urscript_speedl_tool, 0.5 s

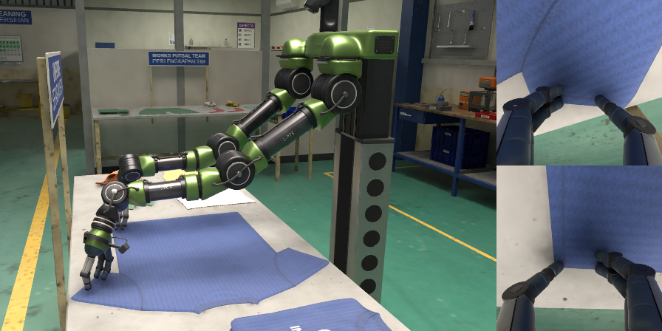R -471 619 1640, -15 98 -9, 48 0 -88, 45, tips 0 -32 145, 12 31 146, -12 31 146. L -416 619 1201, -17 98 4, -22 0 -97, 45, tips 0 32 146, 12 -31 146, -12 -31 146. Base. Camera 1441, 0 23 97, 100 -1 0

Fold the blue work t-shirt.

speedl(in_tool([0.002, 0.000, 0.005, 0.00, 0.00, 0.00]), a=5) # right
rq_move(163) # right
set_thumb([0.000, 0.000, 0.000]) # right
set_index([0.000, 0.000, 0.000]) # right
set_middle([0.000, 0.000, 0.000]) # right
speedl(in_tool([0.001, 0.000, 0.006, 0.00, 0.00, 0.00]), a=5) # left
rq_move(163) # left
set_thumb([0.000, 0.000, 0.000]) # left
set_index([0.000, 0.000, 0.000]) # left
set_middle([0.000, 0.000, 0.000]) # left
set_base([0.000, 0.000, 0.000])
